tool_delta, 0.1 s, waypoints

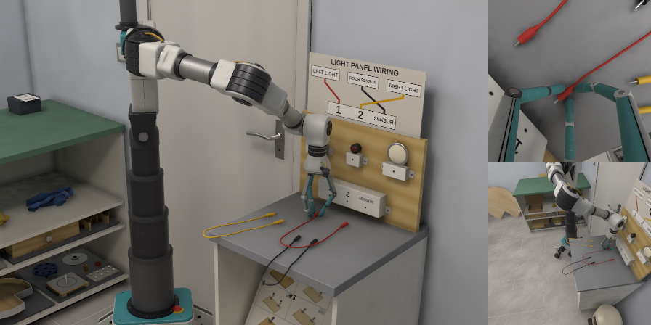R 229 914 1957, 0 100 -1, -96 0 27, 21, tips 0 -17 199, 14 9 199, -15 8 199. Base. Camera 927, 0 35 94, 100 0 0

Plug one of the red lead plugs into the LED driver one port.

R500500506500500501496t500502500i498498500m503498499 B500500500
